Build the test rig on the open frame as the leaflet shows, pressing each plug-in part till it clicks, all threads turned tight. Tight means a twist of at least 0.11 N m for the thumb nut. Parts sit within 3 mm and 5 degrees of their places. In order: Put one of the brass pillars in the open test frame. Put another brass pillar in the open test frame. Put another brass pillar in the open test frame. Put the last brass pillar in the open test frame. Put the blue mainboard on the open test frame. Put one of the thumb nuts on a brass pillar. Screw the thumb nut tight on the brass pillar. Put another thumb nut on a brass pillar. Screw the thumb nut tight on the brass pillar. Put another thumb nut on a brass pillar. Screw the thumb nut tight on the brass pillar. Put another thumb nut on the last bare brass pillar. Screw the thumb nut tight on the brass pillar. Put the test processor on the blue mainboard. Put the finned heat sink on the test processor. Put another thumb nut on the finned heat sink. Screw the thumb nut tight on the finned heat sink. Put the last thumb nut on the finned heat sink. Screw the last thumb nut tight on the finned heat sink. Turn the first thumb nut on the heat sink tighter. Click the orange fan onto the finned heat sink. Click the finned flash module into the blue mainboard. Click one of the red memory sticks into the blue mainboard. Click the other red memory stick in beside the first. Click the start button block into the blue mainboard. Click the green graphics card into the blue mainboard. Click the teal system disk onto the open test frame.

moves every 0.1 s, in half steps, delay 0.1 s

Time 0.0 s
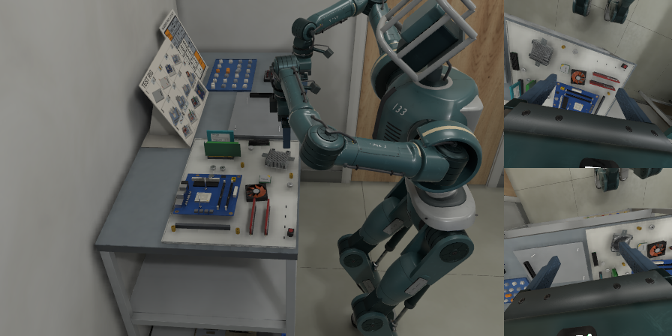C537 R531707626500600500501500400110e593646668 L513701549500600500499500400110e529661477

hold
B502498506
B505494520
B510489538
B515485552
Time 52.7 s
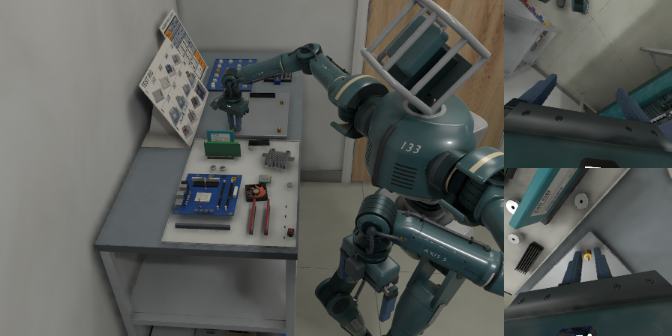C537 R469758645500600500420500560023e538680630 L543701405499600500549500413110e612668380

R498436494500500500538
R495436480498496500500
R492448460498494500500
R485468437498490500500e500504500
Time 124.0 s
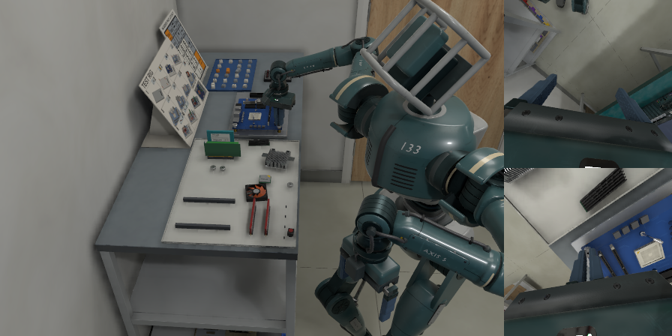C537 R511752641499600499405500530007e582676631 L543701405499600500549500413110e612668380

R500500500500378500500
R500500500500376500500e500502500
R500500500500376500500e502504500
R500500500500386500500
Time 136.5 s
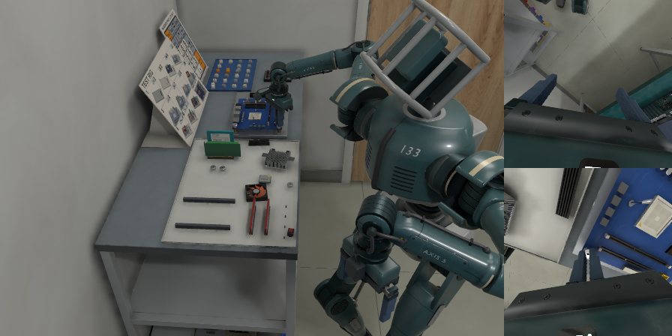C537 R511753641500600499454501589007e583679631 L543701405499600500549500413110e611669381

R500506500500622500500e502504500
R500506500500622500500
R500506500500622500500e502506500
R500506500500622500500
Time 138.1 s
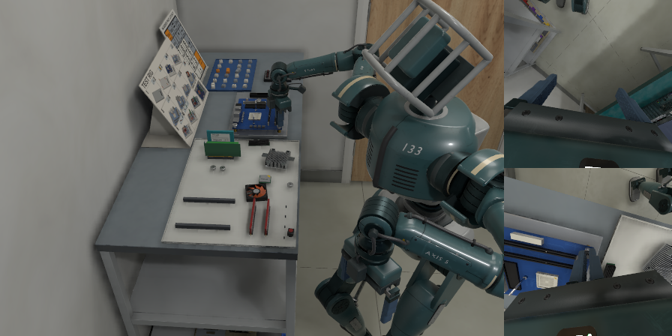C537 R511753641499600499536500407007e583682631 L544701404499600500549501413110e612668380

hold
R498520502
R496508500
R496482498500500500500
R492456496500496500527
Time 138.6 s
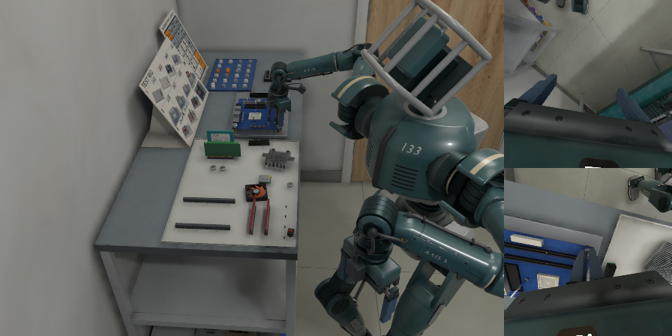C537 R511753641500600499535499406007e584682631 L544701405499600500549500413110e612668380

R485448487500484500500
R475460473500468500500e482496505
R462480458500452500500
R447494445500442500500
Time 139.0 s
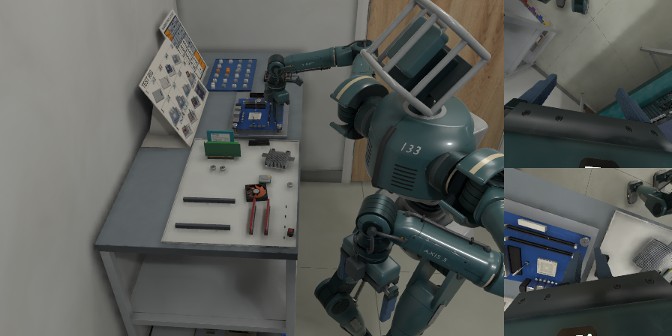C537 R508744638500600499547499412028e582679631 L543701405499600500549500413110e612668380

R436500433500434500500e439504511
R426500424500428500500e424506510
R424500420500424500500e414506507
R424500418500420500500e408502501
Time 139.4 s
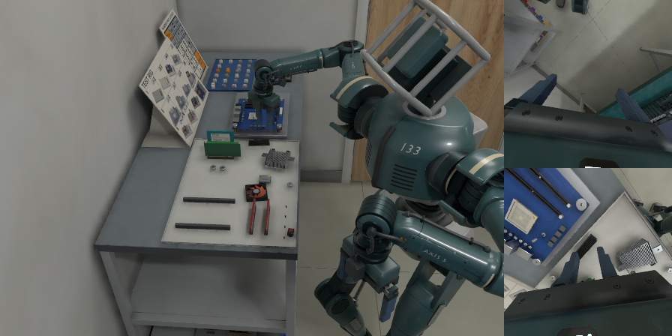C537 R495743625500600499582500443034e569680633 L543701405499600500549500413110e612669380

R422500418498418500500e404504495
R424502418498416500500e403508489
R424502418500416500500e401508481
R426502422500420502500
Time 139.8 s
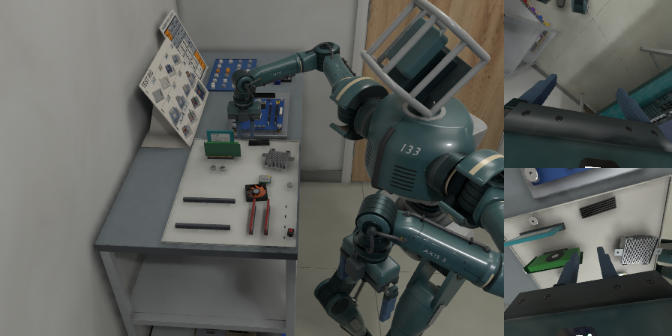C537 R479743608500600499600500500034e549681633 L543701405499600500549500413110e612669381

R432506427498428502500
R443516437498436500500
R455534452500450500500
R468548468500466502500
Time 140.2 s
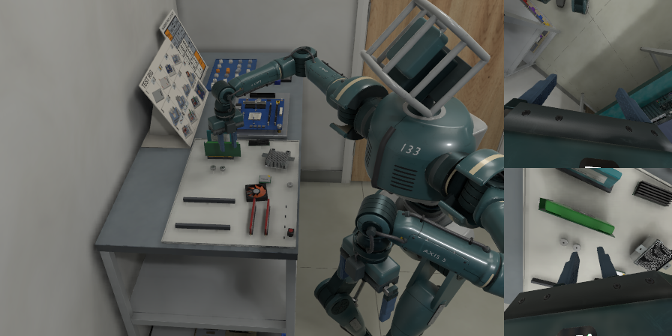C537 R466744594500600499588500547034e530682627 L543701405499600500549500413110e612669381

R483544483500480502500
R494530492
R500516498500498500500
R500506500
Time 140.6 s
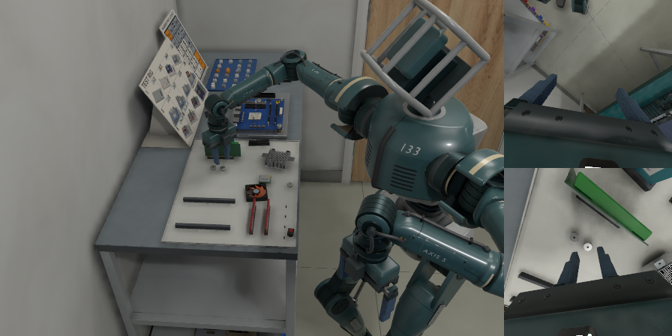C537 R460752588500600499575500566034e524682624 L543701405499600500549500413110e612669381

hold
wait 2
R500508500
R498516500
R498526502
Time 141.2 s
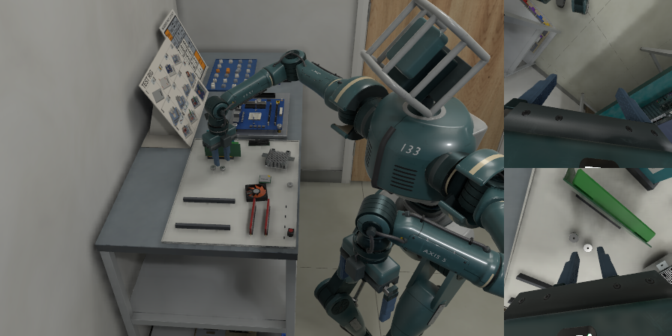C537 R460754587500600499575501566034e523682624 L543701405499600500549500413110e612669381

R500532500
R502528500
R500520500500500502500
hold
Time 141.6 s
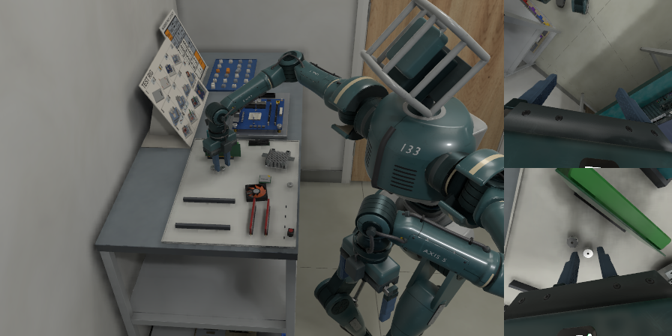C537 R460760587500600499575500566034e522683623 L543701405499600500549500413110e612669381

R500506500
hold
R500500500500500500466
hold
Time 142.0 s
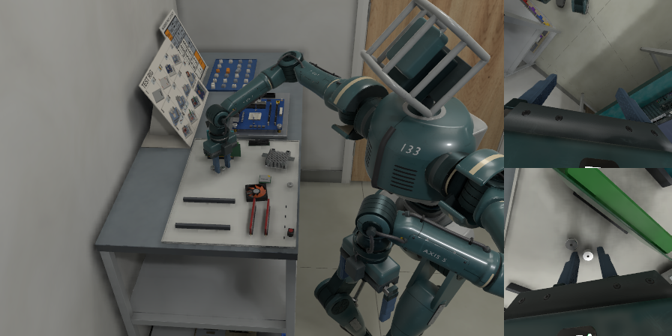C537 R459761588500600499575501566034e522683623 L543701405499600500549500413110e612669381

hold
hold
hold
hold
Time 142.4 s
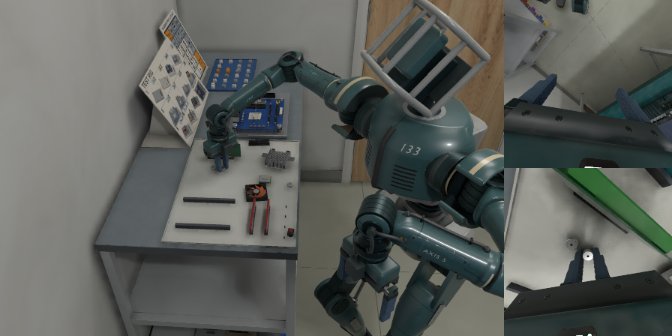C537 R459761588500600499575501566019e522683623 L543701405499600500549500413110e612669381

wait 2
R500490500
R500474500
R502450504500498500500
R507430510500494500500
R513420527500482498500
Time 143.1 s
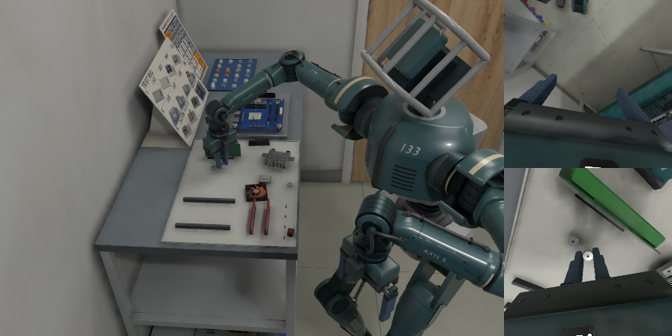C537 R460756588499600499575501566019e524682624 L543701405499600500549500413110e612669381

R525424549500468498500
R538446572500454498500e562500529
R549468592500440500500e576504532
R556488607500430500500e584502528
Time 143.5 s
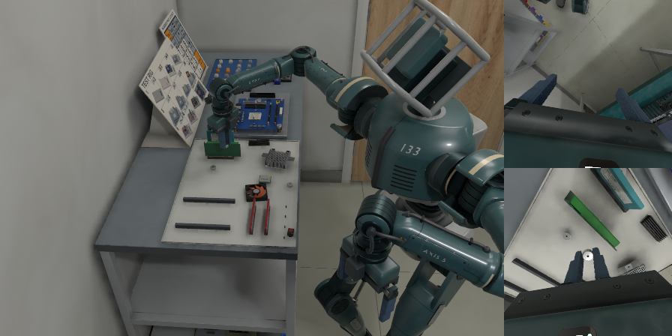C537 R465741598500600499558501581019e533681628 L543701405499600500549500413110e612669381

R560496617502424500500e585498522
R562502619502422498500e579498516
R560500619502420498500e573498510
R560500619500420500500e568500506
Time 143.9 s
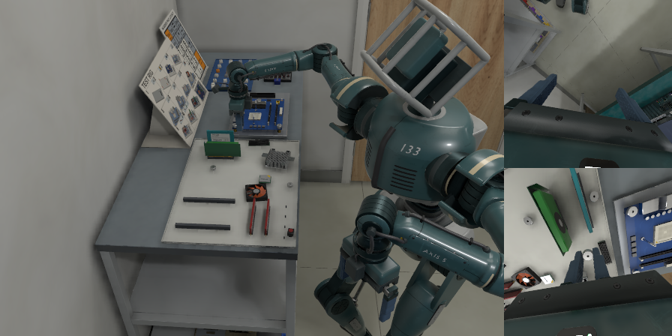C537 R477739621500600499509501600019e551681633 L543701405499600500549500413110e612669381

R560500619500420500500e558500503
R560500617502420500500e548500501
R558500615502420500500e538498498
R558502615500420500500e528498499
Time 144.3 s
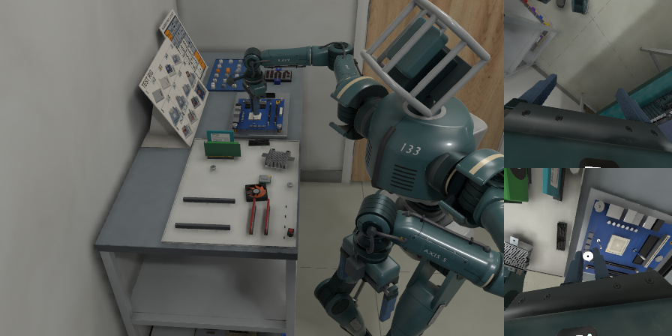C537 R490739646500600500453500588019e564681634 L543701405499600500549500413110e612668380

R558500615500420498500e514502499
R560500613500420500500e506504500
R560502611500420500500e494504500
R555506601502426500500e482504503
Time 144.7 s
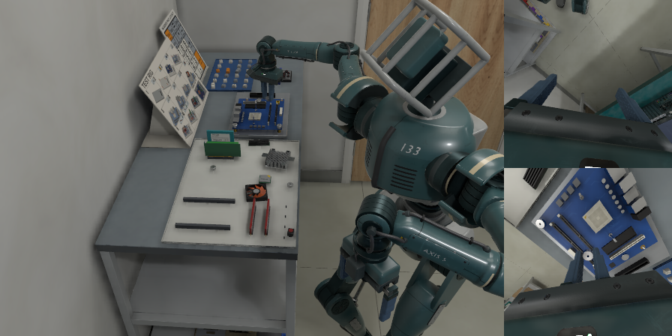C537 R503740671499600499412500548019e568682634 L543701405499600500549500413110e612669381

R547512588502436500500e474508499
R536530568500450500500
R525546549500464498500
R513544527502478498500
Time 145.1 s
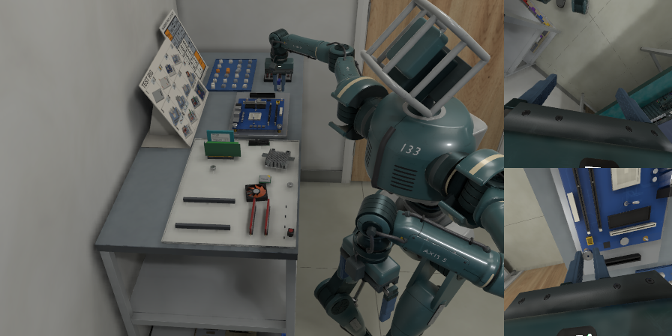C537 R513743690499600498400499504019e563684634 L543701405499600500549500413110e612669381

R505532512502490500500
R500516504
R500506500
R500502500
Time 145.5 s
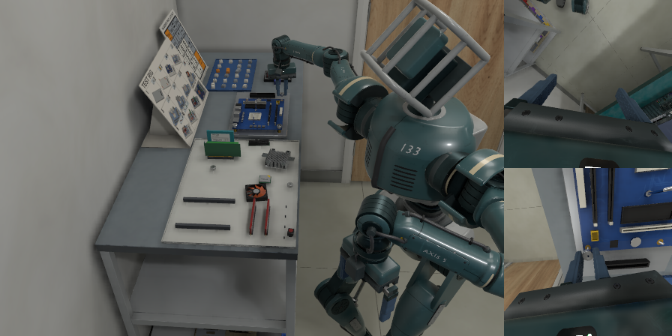C537 R515750694499600499400499494019e559687634 L543701405499600500549500413110e612669381

R500502500
hold
hold
hold
R498504500500498500500
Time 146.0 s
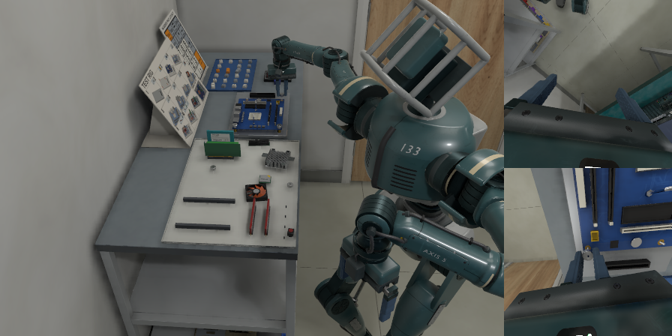C537 R515751694499600499400499494019e559687634 L543701405499600500549500413110e612669381

R498508500
R498510500
R500510500
R502508500
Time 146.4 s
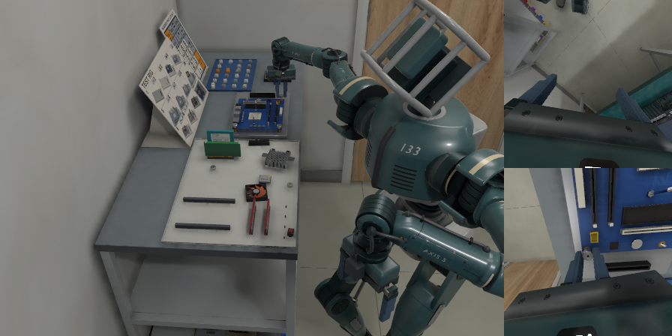C537 R515752694499600499400499494019e559688634 L543701405499600500549500413110e612669381

R502506500
R502510500
R502516500
hold
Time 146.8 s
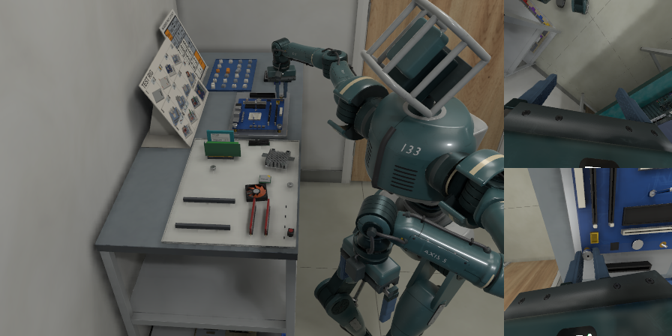C537 R515753694499600500400499494019e559688634 L543701405499600500549500413110e612669381

hold
hold
R500506500
R500498500
R502496500
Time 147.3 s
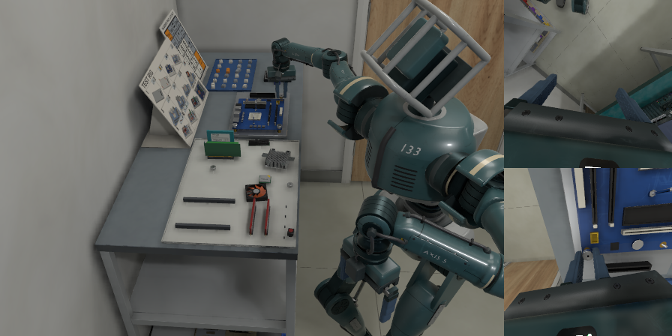C537 R515753694499600499400499494019e559688633 L543701405499600500549500413110e612669380

hold
R502500500
hold
R500504500
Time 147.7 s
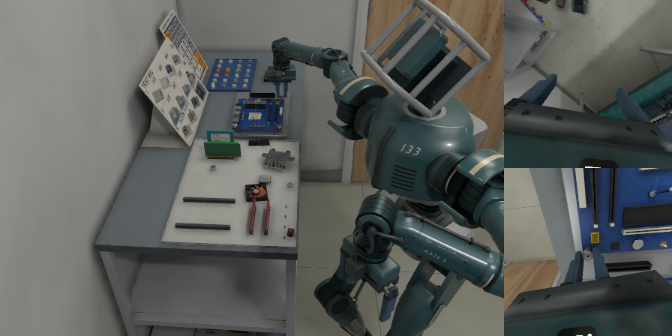C537 R515753694499600499400499494019e559688634 L543701405499600500549500413110e612669381

R500506500
R500510500
R500512500
R500508500
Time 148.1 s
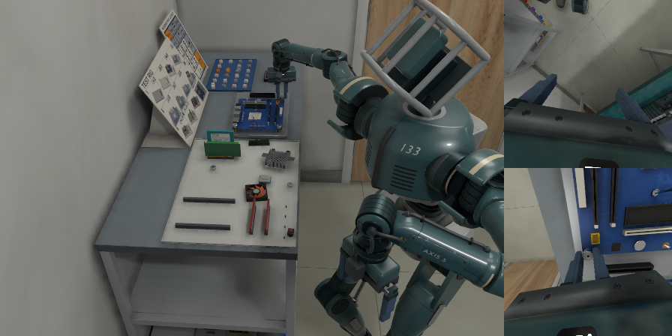C537 R515754694499600499400499494019e559688633 L543701405499600500549500413110e612669381

hold
hold
R498504500500500500510
R498504500500500500508
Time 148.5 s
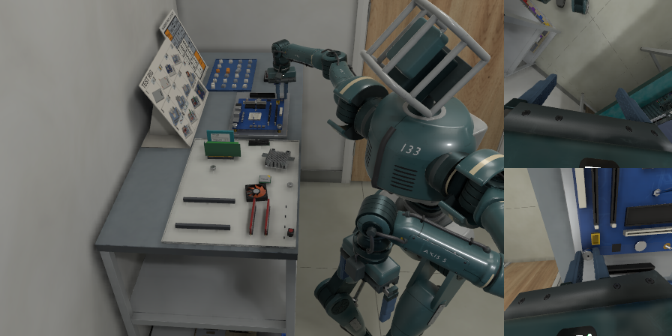C537 R515754693499600499400499494019e558689633 L543701405499600500549500413110e612669381

hold
hold
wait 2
R502494502
R502486502
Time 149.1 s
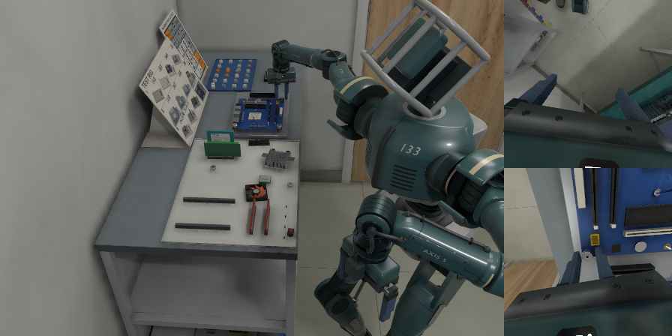C537 R515755693499600499400499494027e558689633 L543701405499600500549500413110e612669381

R500484500
R500486498
R500490500
hold
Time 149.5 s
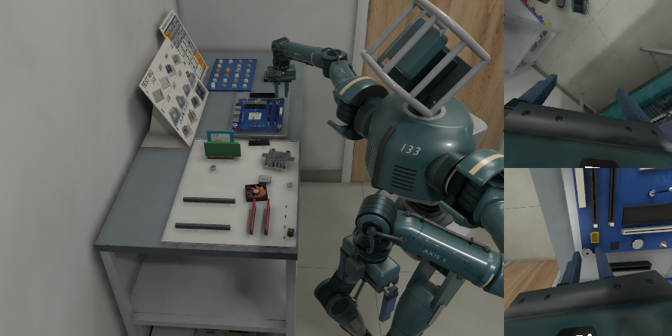C537 R515752694499600499400499494027e559687634 L543701405499600500549500413110e612669381

R500500500
hold
R500500500500498500482
R500500500500482500500
R500500500500466500500
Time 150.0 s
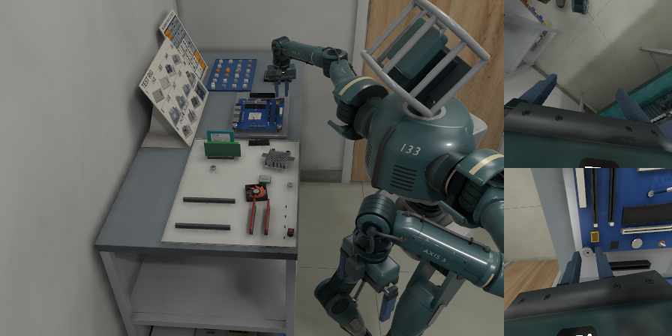C537 R515751694499600499400499493023e559687634 L543701405499600500549500413110e612669381

R500500500500474500500
R500500500500490500500
hold
R500502500
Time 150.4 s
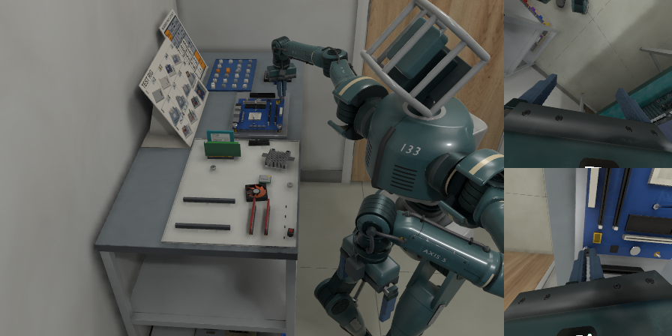C537 R515751694499600499403499477007e559687634 L543701405499600500549500413110e612669381

R500508500
R500512500500508500500
R500510500500550500500e500512498
R500506500500594500500
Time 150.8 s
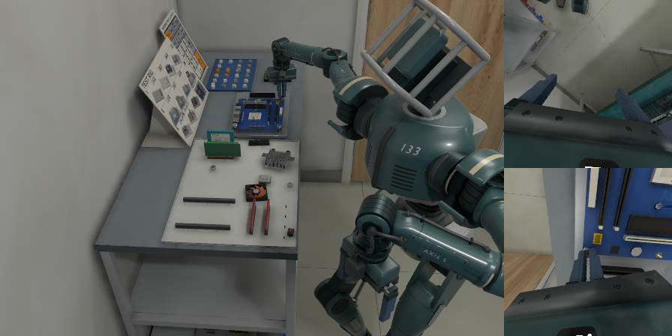C537 R515752694499600499402499479007e559687634 L543701405499600500549500413110e612669381

R500506500500618500500
R500506500500624500500
R500506500500624500500
R500506500500624500500e502508500
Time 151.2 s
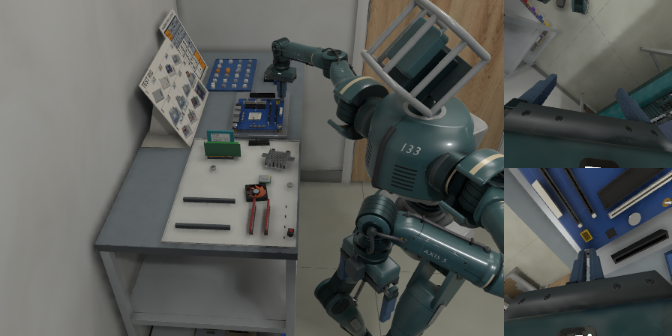C537 R515752694499600499415499553007e559688634 L543701405499600500549500413110e612669380

R500506500500624500500
R500506500500624500500
R498506500500624500500
R498506500500624500500
